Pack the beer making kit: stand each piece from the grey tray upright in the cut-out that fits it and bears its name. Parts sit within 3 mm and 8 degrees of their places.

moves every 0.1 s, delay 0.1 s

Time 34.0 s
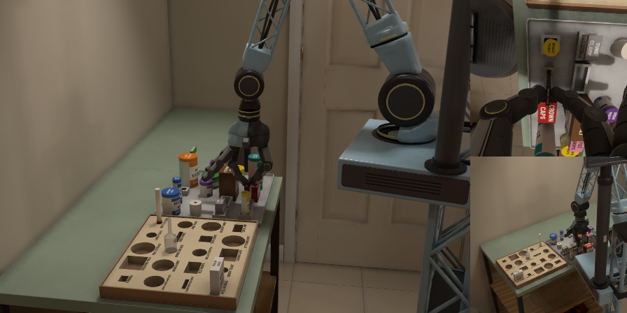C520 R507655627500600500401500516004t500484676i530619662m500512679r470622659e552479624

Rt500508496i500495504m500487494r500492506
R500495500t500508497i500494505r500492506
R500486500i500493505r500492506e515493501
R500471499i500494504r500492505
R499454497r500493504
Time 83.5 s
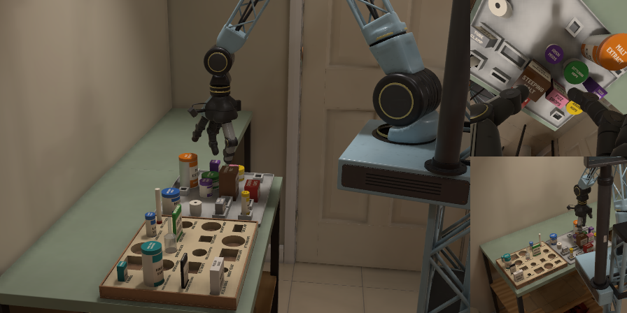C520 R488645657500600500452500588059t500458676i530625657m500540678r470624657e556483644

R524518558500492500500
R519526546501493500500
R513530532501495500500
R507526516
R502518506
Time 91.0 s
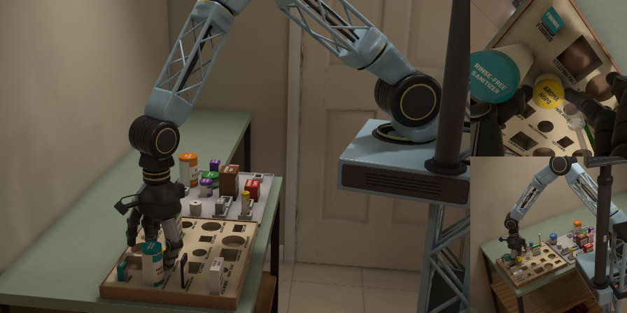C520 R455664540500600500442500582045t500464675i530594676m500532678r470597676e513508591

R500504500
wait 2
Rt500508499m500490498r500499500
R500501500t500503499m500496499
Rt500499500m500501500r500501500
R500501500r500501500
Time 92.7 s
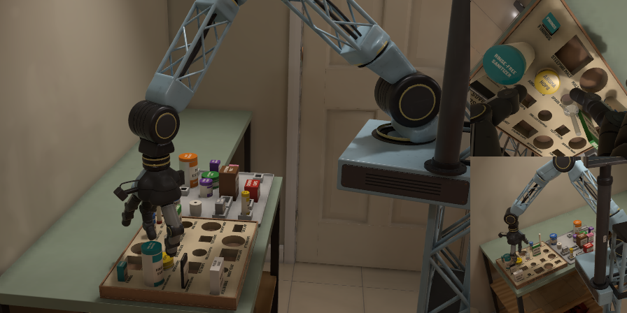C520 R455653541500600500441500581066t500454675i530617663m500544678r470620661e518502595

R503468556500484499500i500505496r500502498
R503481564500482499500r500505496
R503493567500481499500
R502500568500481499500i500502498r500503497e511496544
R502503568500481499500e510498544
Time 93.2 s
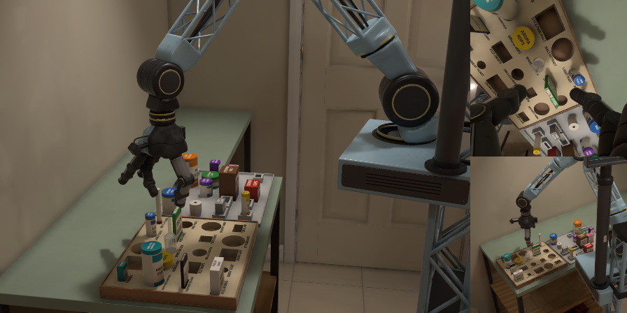C520 R457638567499600500422500562066t500454675i530623659m500544678r470624658e530492614

R504504569500481500500e511500543
R503504569500480500500e512500542
R503505569500480500500e512503541
R503505568501481500500e512504541
R503505568501481500500e512506541
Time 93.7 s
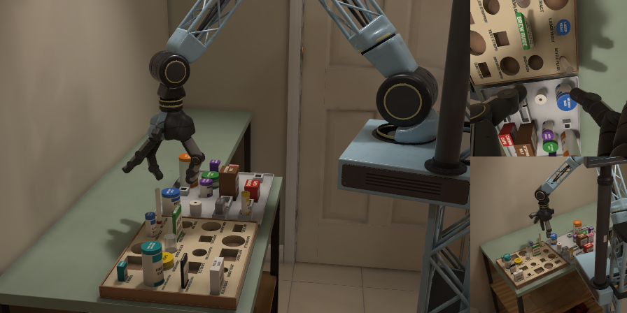C520 R458640602500600500405500532066t500454675i530623659m500544678r470624657e536492636

R503505568500481500500
R503505568500481499500
R504505568500481499500
R503504568501481500500
R503505567500481500500e516513540
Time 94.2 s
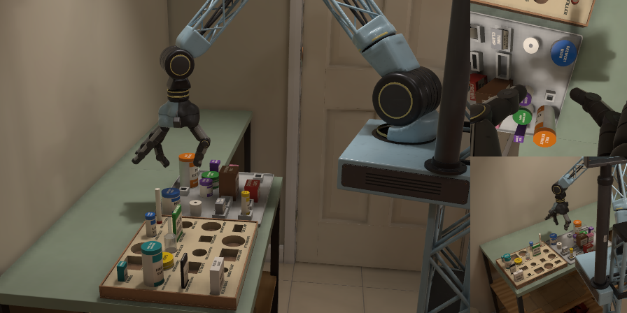C520 R459642635500600500400500499066t500454675i530623659m500544678r470624657e542495656

R503504564500482500500e516515539
R502504555500484500500e514514533
R502503544501487500500e511511524
R501502530501491500500
R501501519501495500500
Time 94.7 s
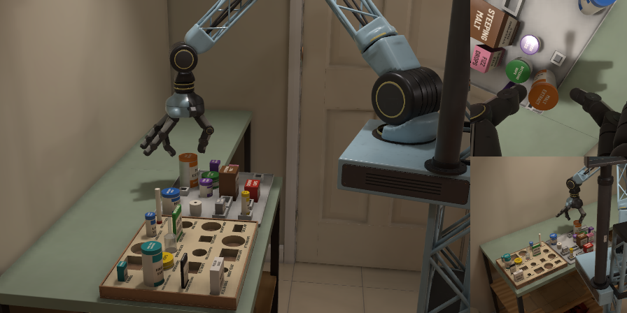C520 R460644665500600499405500470066t500454675i530623659m500544678r470624657e550502674

R500500509
hold
hold
hold
R500509499
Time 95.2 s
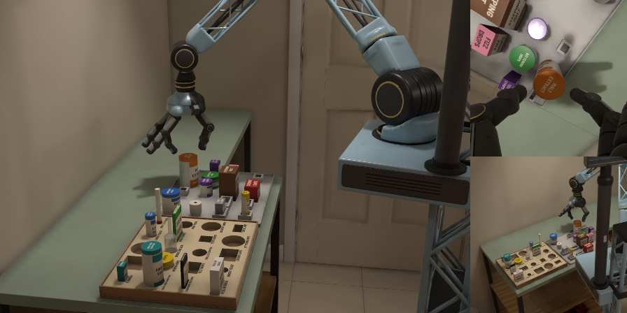C520 R461645670500600500406500465066t500454675i530623659m500544678r470624657e551503677

R500518499500499500500
R500521499
R500516500
R500509500
hold
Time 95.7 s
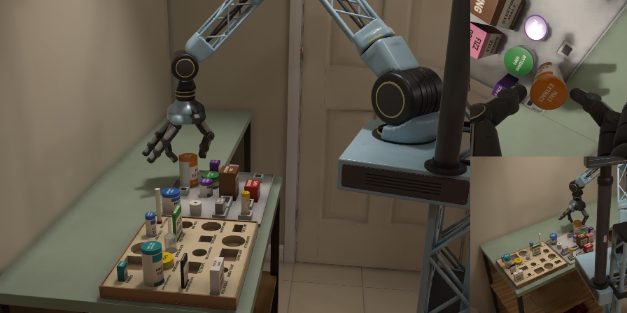C520 R461652670500600500406500465066t500454675i530623659m500544678r470624657e548506678

R500500500
hold
hold
Rt500503500i500502498m500497500
Rt500507500m500493500
Rt500510500m500490500
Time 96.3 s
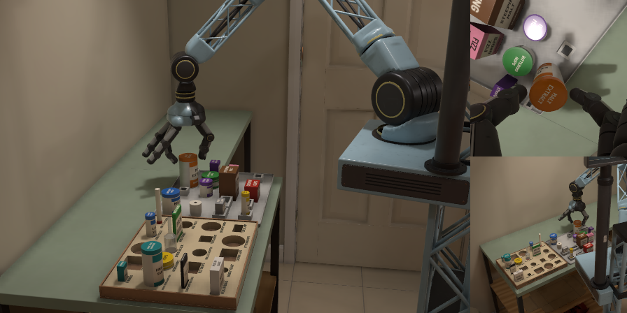C520 R460652670500600500406500465064t500455675i530623659m500543678r470624657e547507678

Rt500502500i500502498m500497500
Rt500505500i500499500m500493499r500496504
Rt500507499i500496503m500488498r500493506
R500495500t500509498i500493506m500487497r500493506
R500487500t500510498i500494505m500487497r500492506
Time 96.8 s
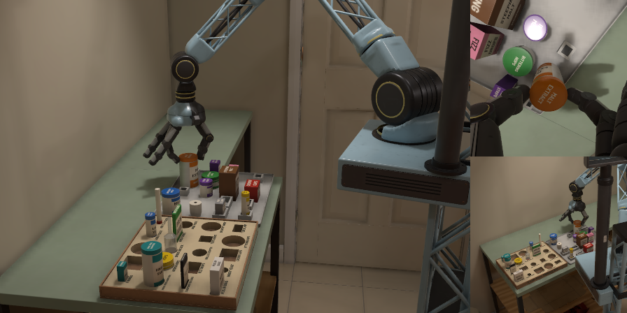C520 R460652669500600500406500465053t500460676i530616664m500536678r470620661e547507678

R499472495i500495503m500487497r500492506
R498456486i500496503r500492506e516479488
R495448473i500498501r500492505
R493452460i500501499r500492505
R490462448r500493504
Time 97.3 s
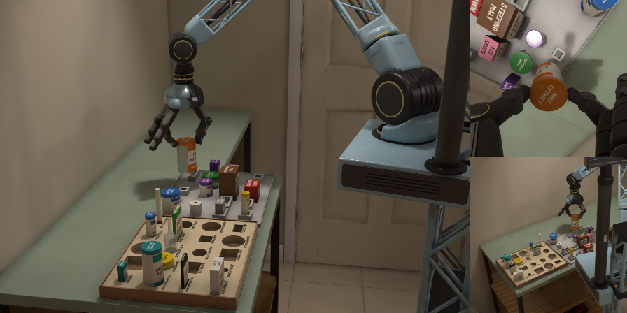C520 R459635663500600500406500465052t500461676i530608670m500536678r470608670e553499673

R489472441i500497502r500492504e494486473
R489480438i500495503e489491475
R489486437r500494503e486495475
R488489435r500494503e483497474
R488491434i500498501e482498474
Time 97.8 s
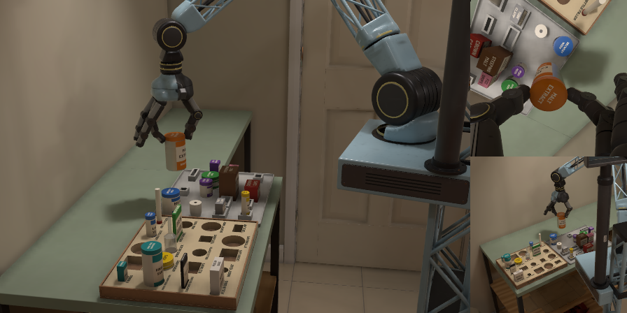C520 R454624633500600500406500465052t500461676i530604673m500536678r470598675e549492659

R489491435e481499474
R489491436i500498501e481501474
R489491435e480502474
R488492435i500498501e479504473
R488493435e478505472
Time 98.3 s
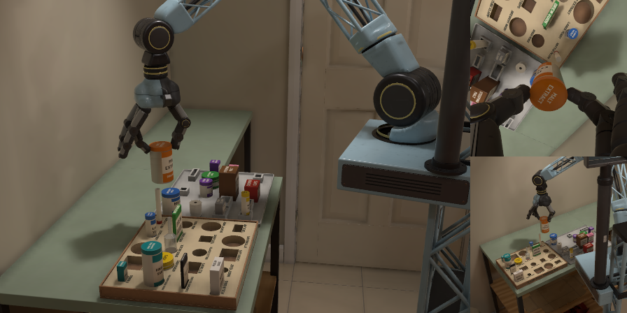C520 R448620600500600500406501465052t500461676i530602674m500536678r470595676e539492645

R489496435499500501500e477508471
R489502436i500498501e474511471
R489512438e470516471
R490526446e468521473
R493541459e468525477
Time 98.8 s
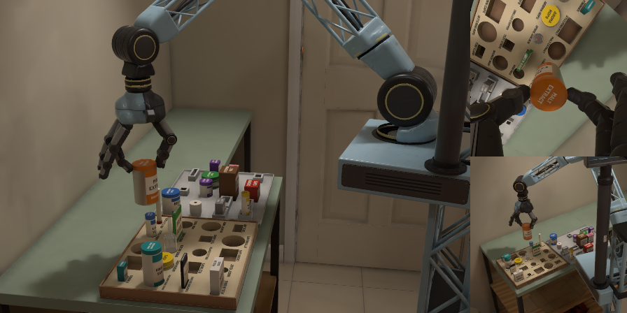C520 R443622568500600500406500465052t500461676i530600675m500536678r470595676e526497631

R496547476e472525484
R498545490e478521491
R500534498e485515496
R501522501e491510499
R501511500
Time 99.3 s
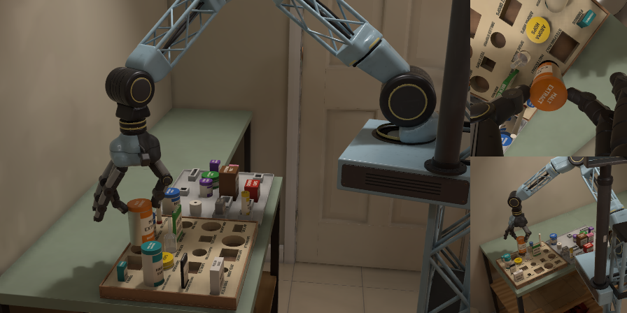C520 R441643559500600500406500465052t500461676i530599675m500536678r470595677e513508623

hold
R500500501500501500500
R500499501
hold
hold
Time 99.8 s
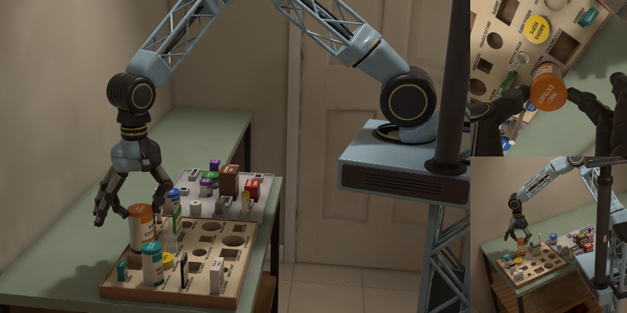C520 R441645559500600500406500466052t500461676i530599675m500536678r470595677e512510623

hold
hold
hold
R500500501
R500502501
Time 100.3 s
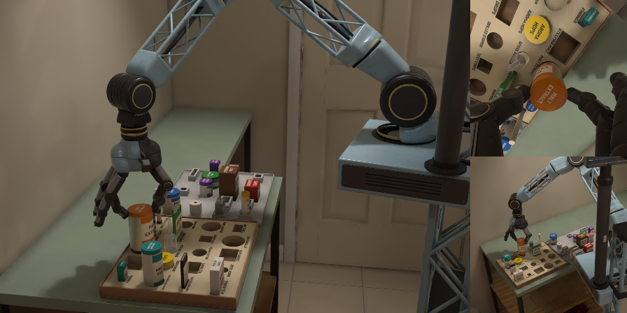C520 R441645559500600500406500466052t500461676i530599675m500536678r470595677e512510623

R500504501
R500505501
R500505501
R500505501
R501504500
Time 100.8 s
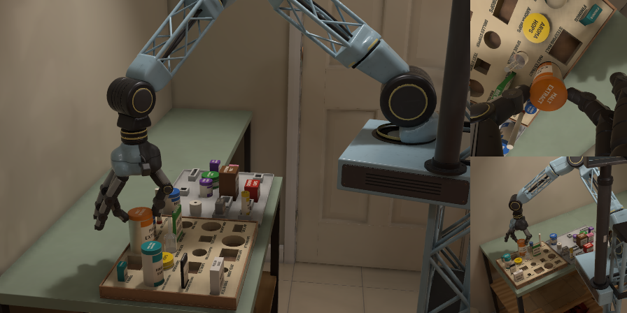C520 R441648560500600500406500466052t500461676i530599675m500536678r470595677e511511623

R501505500
R501505500
R500505500
R500504500
R500502500
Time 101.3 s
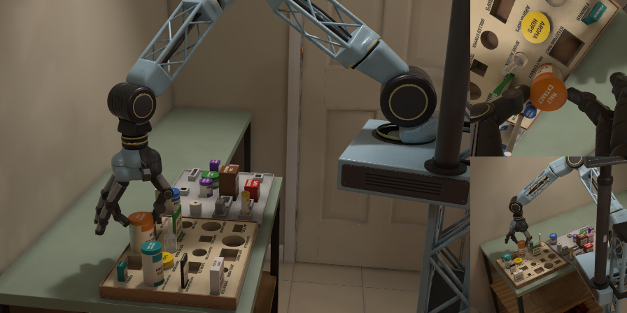C520 R441651559500600500406500466052t500461676i530599675m500536678r470595677e510512623

hold
hold
R500500500t500507499i500499500m500490498
R500501500t500502500m500497500
Rt500499500i500501500m500501500
R501500500i500501500
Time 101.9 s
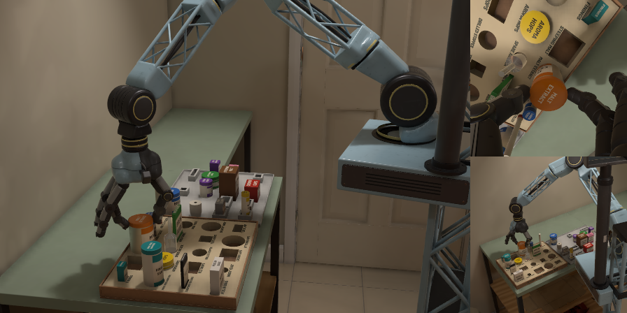C520 R441652559500600500406500466053t500460676i530598675m500537678r470595677e509513622

Rt500499500m500501500
R500501501t500499500
Rt500497500m500503500
R500498500t500495500i500508495m500505500r500510495
R500491500t500495500i500514491r500517491
R501481501t500497500i500515490r500519489
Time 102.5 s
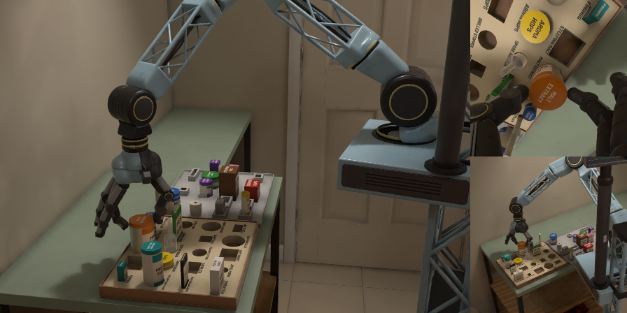C520 R441652560500600500406500466060t500457676i530601674m500540678r470596676e510513622

R505466505500497500500t500499500i500515489r500516489e516482509
R511455512500493500500i500513490r500512491e524476516
R522459526500486500500r500510492e532472525
R532474538500479500500i500505496e535475533
R539493546500474499500i500502498r500503497e533481537
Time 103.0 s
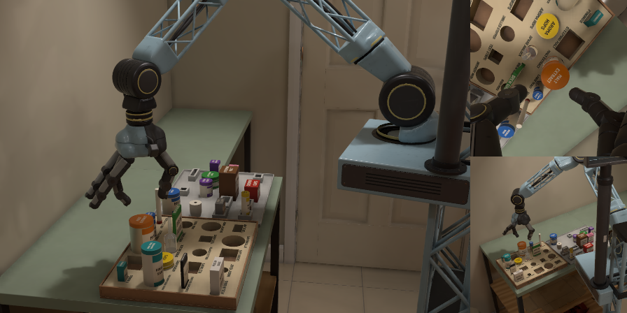C520 R445636564499600500410499457065t500454676i530622659m500543678r470621660e519503628

R541506548501473499500e529487538
R541516548501474499500e525492537
R540520547500474499500r500504496
R540523547500474499500
R539524546500475499500
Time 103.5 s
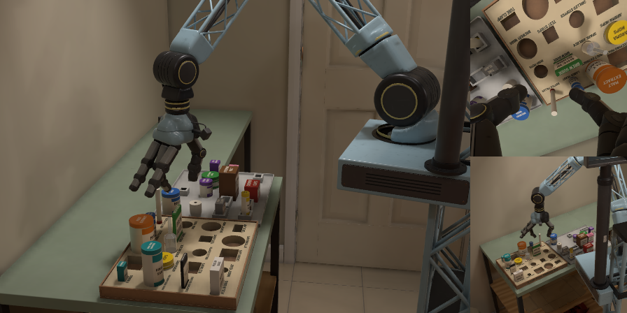C520 R465639587499600500438499422065t500454676i530624657m500543678r470621660e534497646

R538525543500476499500e518503533
R536526541500477499500e516506532
R530526535500481500500e511508527
R523524527501485500500
R514518516501491500500
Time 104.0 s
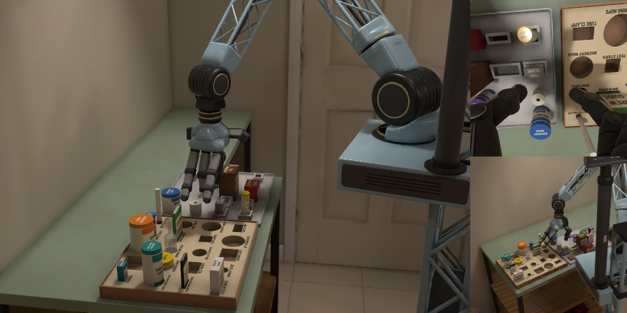C520 R483651608499600499475499403065t500454676i530624657m500543678r470622660e543498662

R507513508501495499500
R503507503
R501503501500500500500
hold
hold
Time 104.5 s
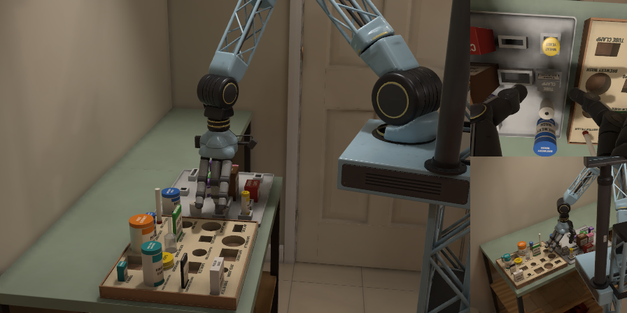C520 R487657613500600500484500401065t500454676i530624657m500543678r470622660e542500665

hold
R500509500t500504500m500496500r500503497
R502517501t500505500m500495500
R502520500t500505500m500495500
R501516500t500505500m500495500
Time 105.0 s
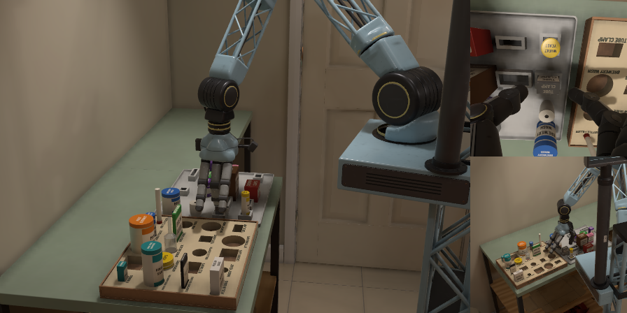C520 R487660613500600500483500401060t500457676i530624657m500540678r470621660e540502665

R501509500t500502500r500503497
Rt500505499i500497503m500492498r500501499
Rt500502500i500501500m500499500r500504496
hold
Ri500501499
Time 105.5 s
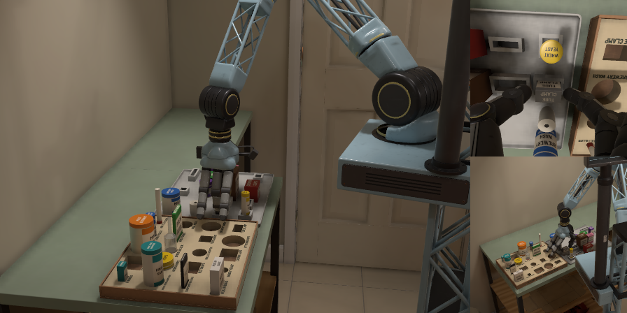C520 R488665613500600500483500401048t500462676i530624658m500533677r470620661e537504664

Rt500503500m500497500
Rt500506500m500493500
Rt500509500m500490500
Rt500506500m500495500
Rt500505500m500495500
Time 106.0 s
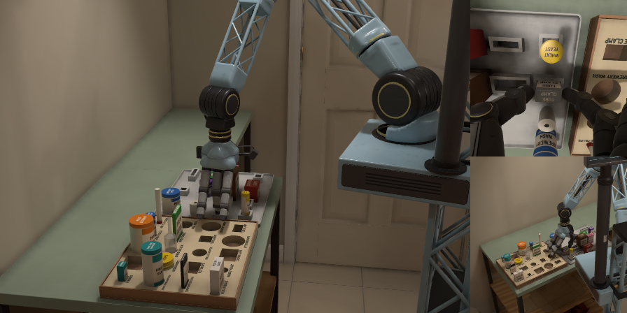C520 R488665613500600500483500401042t500465676i530622659m500531678r470620661e537504664

Rt500502499i500502498m500495498r500504496
Rt500505498i500499501m500490497r500501499
Rt500508497i500494505m500486495r500497503
R500496500i500491507m500487496r500494505
R499489500t500509498i500491507m500486496r500493505
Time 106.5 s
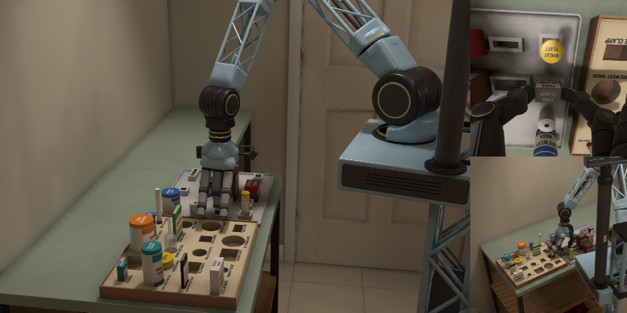C520 R488665613500600500483500401035t500469675i530619662m500527678r470617663e537504664

R500476498i500492506r500493505e517489502
R502462495t500508498i500492505r500495504e526481500
R508462484i500495503m500487496r500494504e524479492
R514474468i500497502r500496502
R518495455i500495503r500499501
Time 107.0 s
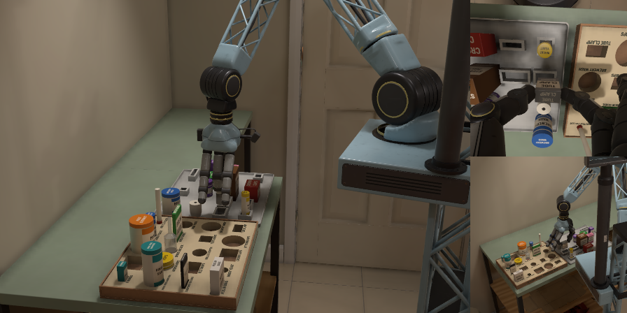C520 R489651609499600500483500401035t500469675i530607671m500527678r470607671e546497663

R519510452
R519517457i500497501
R516517464i500498501
R512512474i500498501
R508507483i500496502e489504491
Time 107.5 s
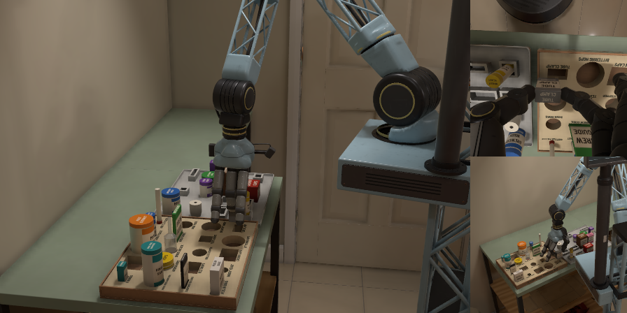C520 R498656588500600500483500401035t500469675i530602673m500527678r470606672e538494648

R504503491
R501502496
R500501499i500498501
hold
hold
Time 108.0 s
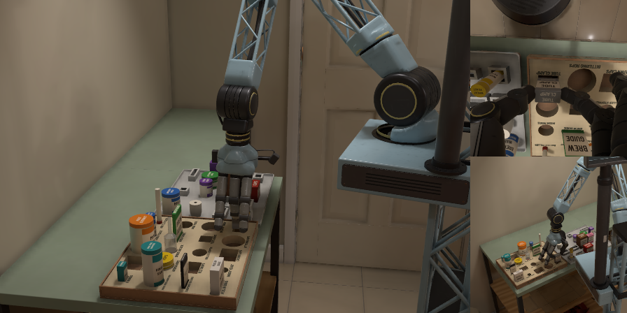C520 R500657585500600500483500401035t500469675i530598675m500527678r470606672e535496645

hold
R500500500
R501501500
R502503499
R501505499
R500506500
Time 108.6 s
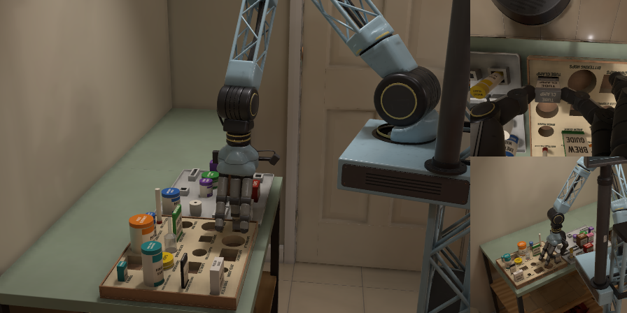C520 R500658584500600500483500401035t500469675i530598675m500527678r470606672e534496645

R499506501
R500506500
R500506499
R500506499
R500506500
